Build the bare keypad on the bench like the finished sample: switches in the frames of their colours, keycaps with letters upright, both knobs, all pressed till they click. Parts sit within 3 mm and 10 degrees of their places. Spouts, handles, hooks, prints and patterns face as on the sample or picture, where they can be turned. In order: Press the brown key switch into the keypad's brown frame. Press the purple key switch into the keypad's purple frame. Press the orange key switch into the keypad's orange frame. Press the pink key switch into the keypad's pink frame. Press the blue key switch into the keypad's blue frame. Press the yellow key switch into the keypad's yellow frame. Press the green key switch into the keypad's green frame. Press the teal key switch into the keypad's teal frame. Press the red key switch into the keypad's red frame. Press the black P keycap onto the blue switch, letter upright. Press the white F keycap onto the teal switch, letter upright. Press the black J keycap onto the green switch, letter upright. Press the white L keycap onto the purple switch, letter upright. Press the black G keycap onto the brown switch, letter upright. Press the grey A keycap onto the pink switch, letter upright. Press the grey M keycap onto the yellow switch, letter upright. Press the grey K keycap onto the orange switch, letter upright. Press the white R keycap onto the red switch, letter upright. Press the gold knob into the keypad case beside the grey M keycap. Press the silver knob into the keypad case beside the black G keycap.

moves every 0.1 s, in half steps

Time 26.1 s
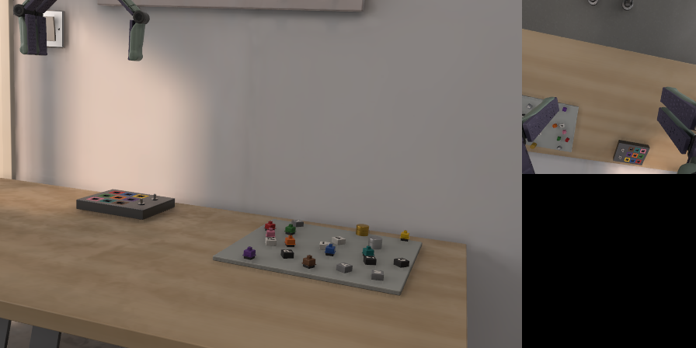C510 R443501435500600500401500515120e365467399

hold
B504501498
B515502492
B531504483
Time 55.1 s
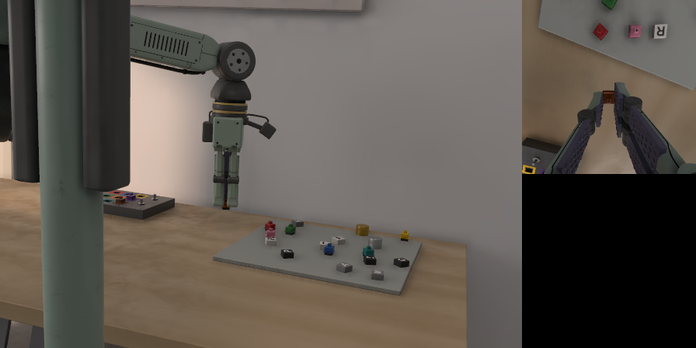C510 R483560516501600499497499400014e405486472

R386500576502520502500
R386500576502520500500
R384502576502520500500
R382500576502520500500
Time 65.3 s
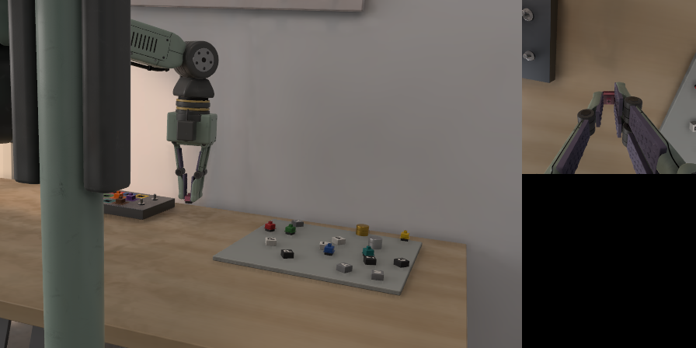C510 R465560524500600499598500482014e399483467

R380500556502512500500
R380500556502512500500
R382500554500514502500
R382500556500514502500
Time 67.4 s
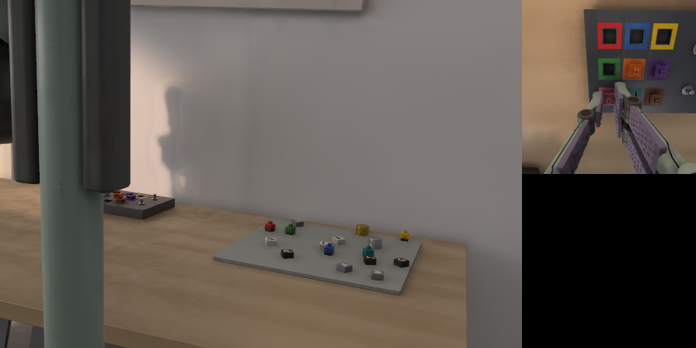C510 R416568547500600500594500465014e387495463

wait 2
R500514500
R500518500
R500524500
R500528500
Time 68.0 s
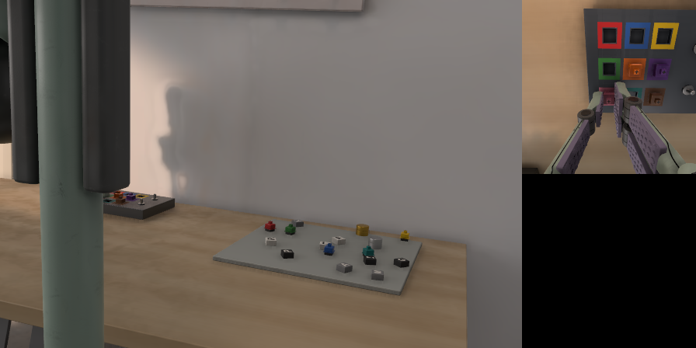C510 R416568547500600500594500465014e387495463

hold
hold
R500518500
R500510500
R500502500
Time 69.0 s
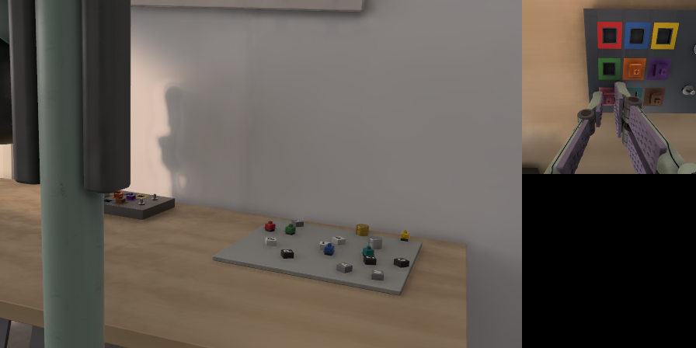C510 R416568547500600500594500465014e387495462

hold
hold
hold
hold
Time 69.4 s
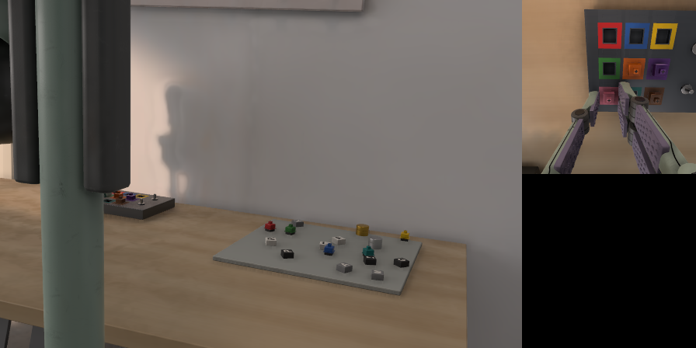C510 R416567547500600500594500465025e387495462

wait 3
R500488500
R502474500
R513464496
R526468485
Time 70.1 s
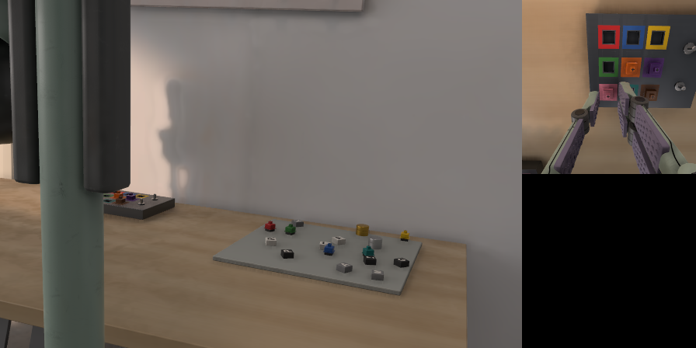C510 R417563547500600500594500465025e387492462

R552480472
R578492459
R599500448
R612500441
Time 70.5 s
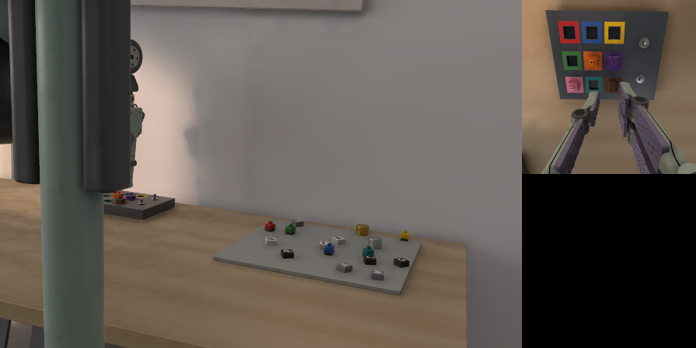C510 R431560539499600500594500465025e387488461

R621500436
R621500436500498498500
R617500438
R617500438
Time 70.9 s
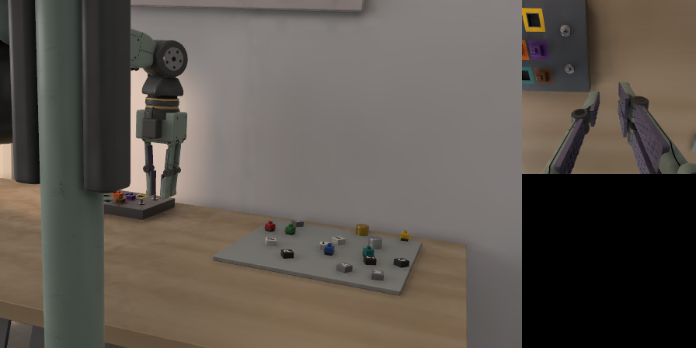C510 R453560528500600501594500466025e392484463

R617500438
R616500440
R616500440
R619500436498498500500
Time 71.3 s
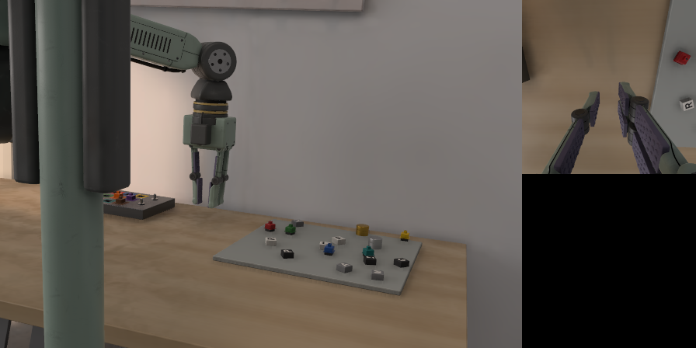C510 R480560513500600500594500466025e403482469

R619500436
R619500438
R619500438
R619500438
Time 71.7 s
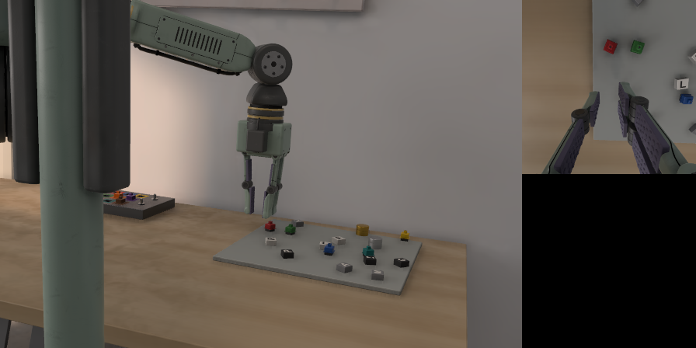C510 R504560500500600500594500467025e420481476

R612502441
R608504443500498498500
R591514451
R569522464
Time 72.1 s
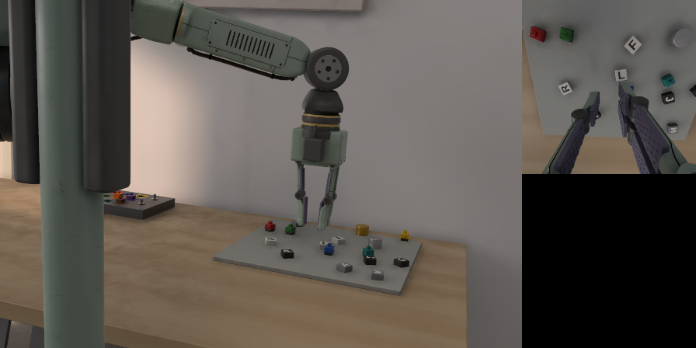C510 R524561490500600500595500467025e439481479

R539524481
R517520492
hold
hold
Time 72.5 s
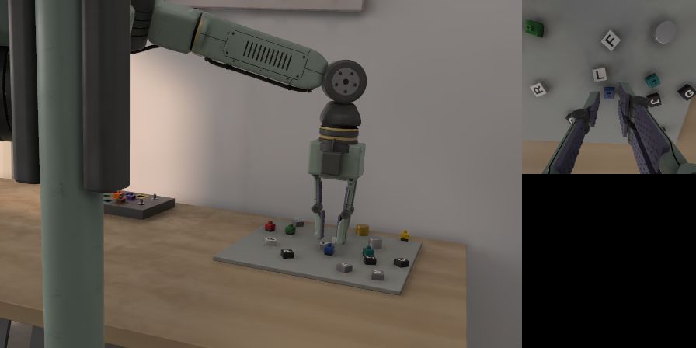C510 R531566486500600500595500468025e444483480

hold
R500504498
R500510498
R500518498
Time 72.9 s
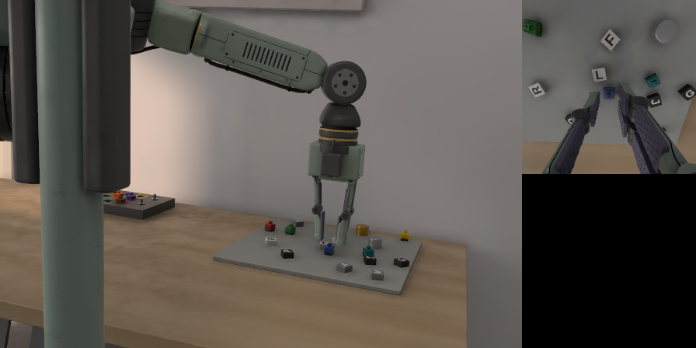C510 R531566486500600500595500468025e444484480

R500520500
R500516500
R500510500
R500506500
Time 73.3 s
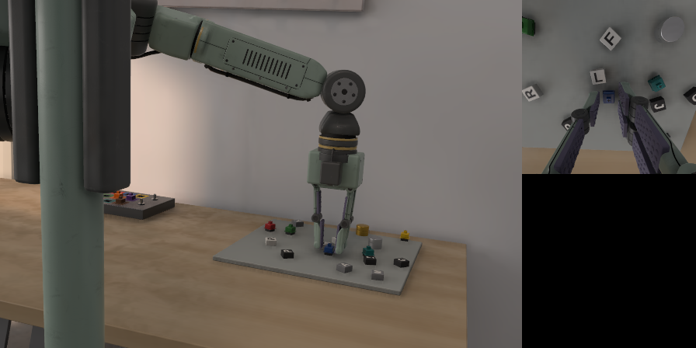C510 R532570486500600500595500468025e444485480

hold
hold
hold
R500500500500500500475
hold
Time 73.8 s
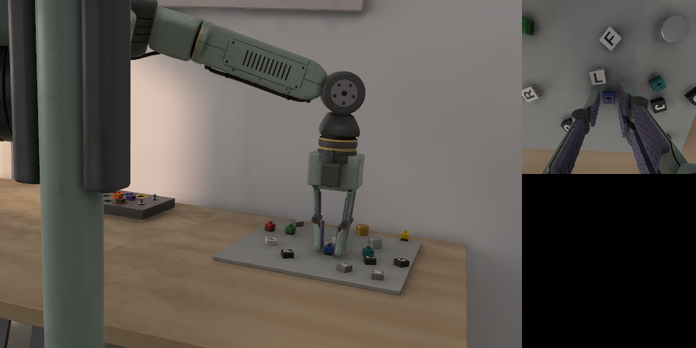C510 R532570486500600500595500468022e444486480

hold
hold
hold
hold
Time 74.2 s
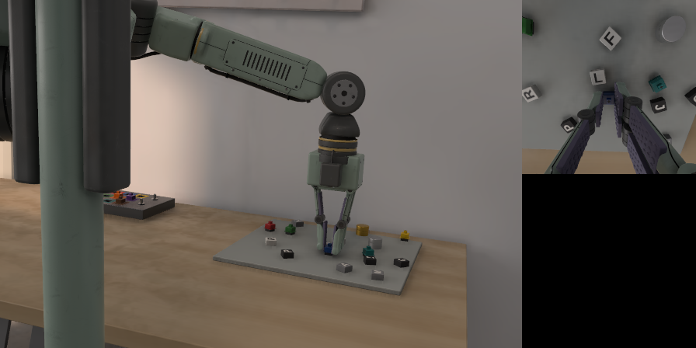C510 R532570486500600500595500468014e444486480

hold
hold
hold
hold
R500484500
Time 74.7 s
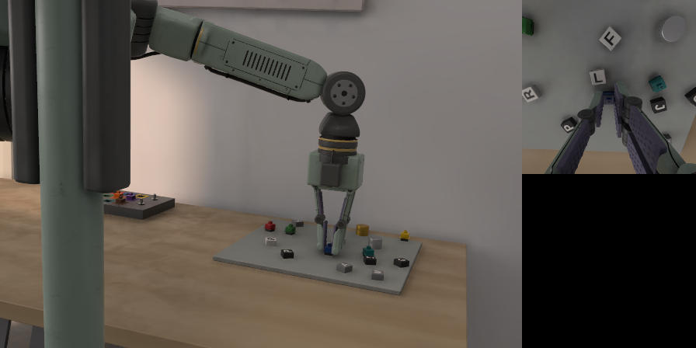C510 R532570486500600500595500468014e444486480

R498470502
R489456509500496500500
R476452517500490502500
R453464534500480502500
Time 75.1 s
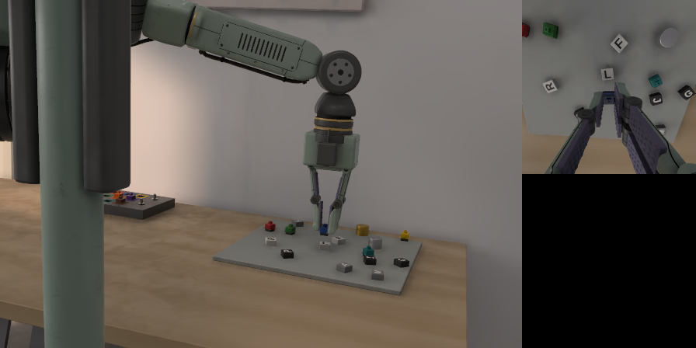C510 R528561488500600500596500472014e441481479

R433484552500470500500
R413498566500462500500e424500493
R402500572500458500500e423500488
R398500576500456500500
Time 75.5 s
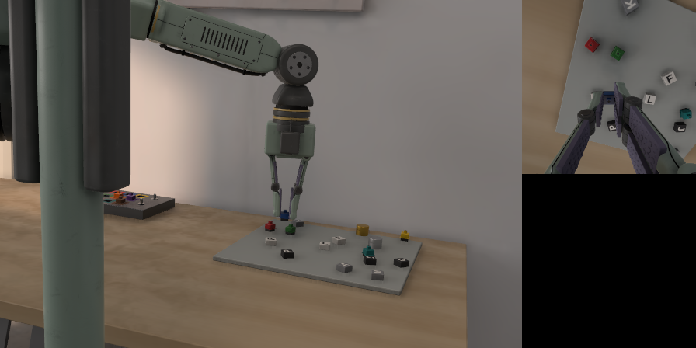C510 R510560502500600500600500499014e427480477

R398500578500454500500
R393500579500454502500
R393502579500454502500
R398500576502456500500
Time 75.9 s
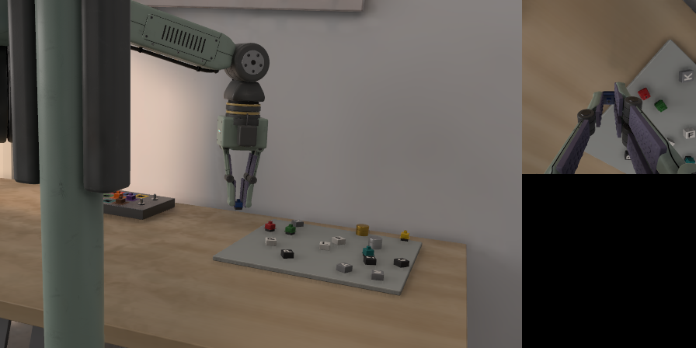C510 R489560518500600499595500531014e414480473

R395500580502454500500
R398500578500456500500
R396500578500454502500
R398500576502456502500
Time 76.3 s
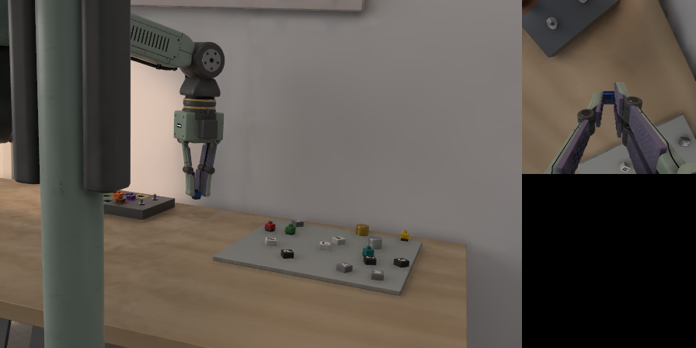C510 R467560534500600499580500560014e406481471

R396500578502456502500
R395500580502454500500
R398500578500454500500
R400502576500456500500
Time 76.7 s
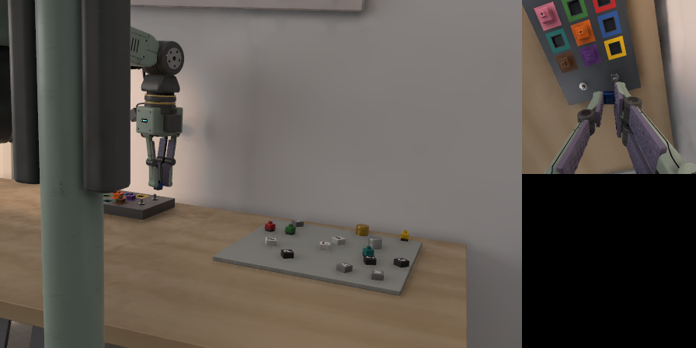C510 R448560548500600499560500580014e404485471

R406506571502460502500
R420516561502466502500
R442524545502474502500
R468526528502484502500
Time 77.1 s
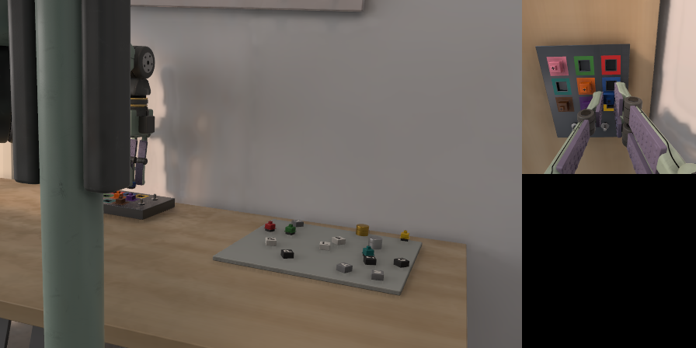C510 R430563561500600499537501593014e408492474

R486520512
R500510504
hold
R502500500
hold
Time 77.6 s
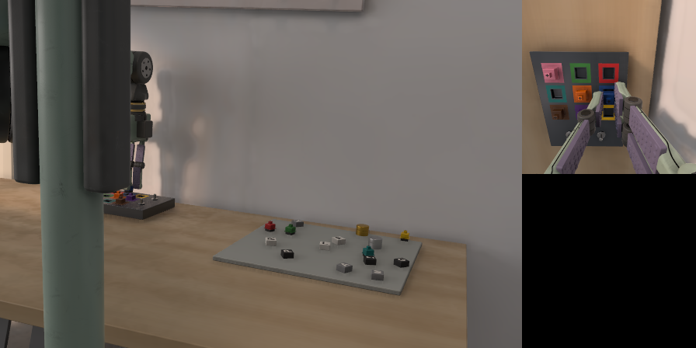C510 R430566562499600500536500593014e409494475

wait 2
R500502500
R500506500
R500510500
R500510500
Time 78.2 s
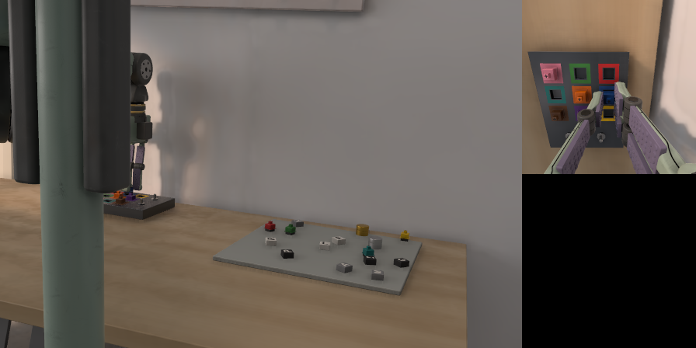C510 R430566562500600500536500593014e408494475

R500510498
R500510498
R500508500
R500508500
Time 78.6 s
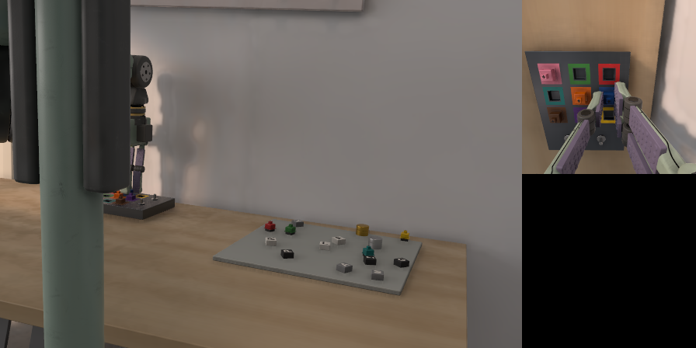C510 R430568562500600500536500593014e408495475

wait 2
R500512500
R500518500
R500524500
R500528500
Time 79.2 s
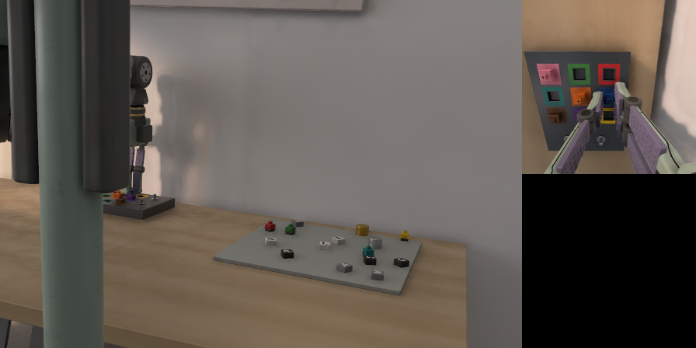C510 R430568562500600500536500593014e408495475

hold
hold
R500518500
R500510500
R500502500
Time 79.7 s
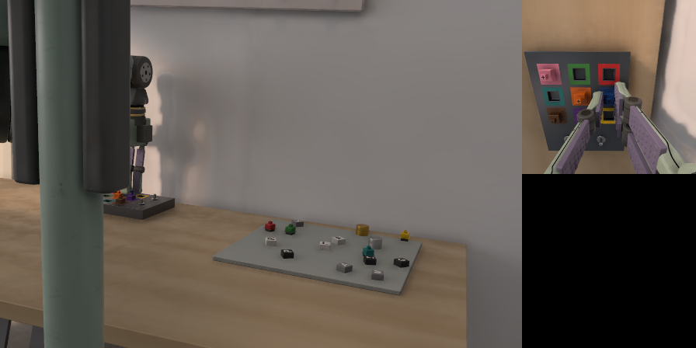C510 R430568562500600500536500593014e408495475

R500498500
R500496500
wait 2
R500496500500500500511
hold
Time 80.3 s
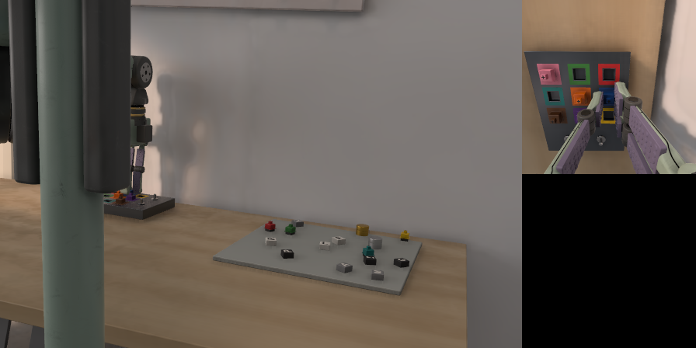C510 R430568562500600500536500593015e408495475

hold
hold
hold
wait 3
R500486500
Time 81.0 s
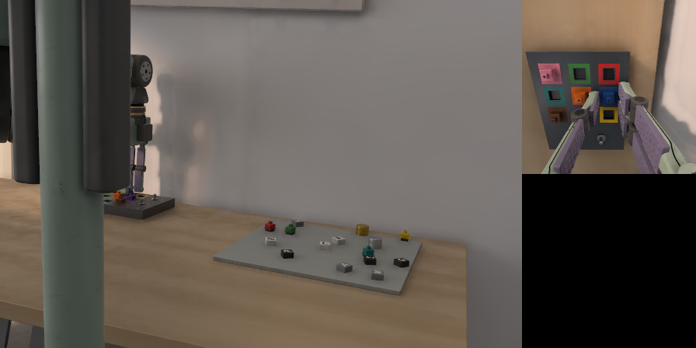C510 R430567562500600500536500593025e408494475

R502474500
R513464496
R530468490
R559480481
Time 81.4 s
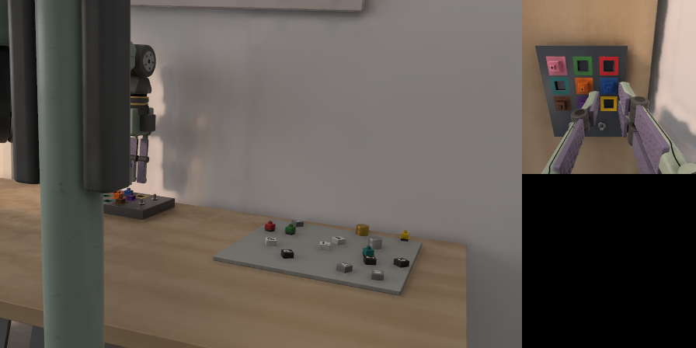C510 R433561561500600500536500593025e408491474

R584492472
R611500464
R624500457
R633500454
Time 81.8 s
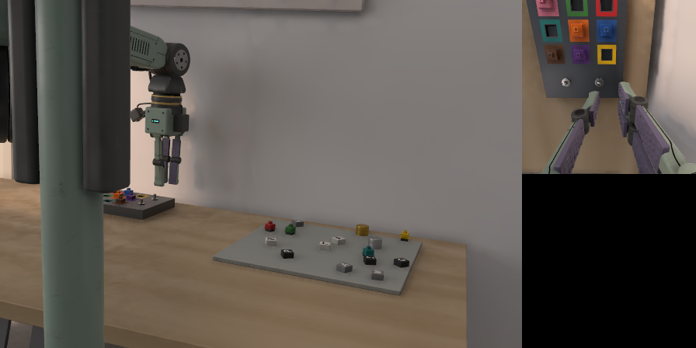C510 R450560555500600500536500593025e412486475

R628500456
R632500456500502498500
R630500456
R628500456
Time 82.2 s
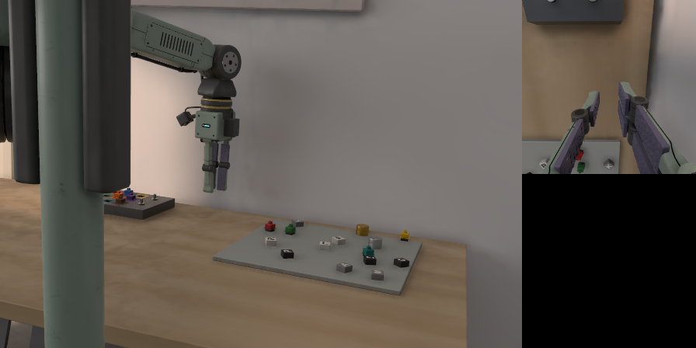C510 R480560545500600500536500593025e422484477

R630500456
R626500457
R628500456
R632502456500502500500
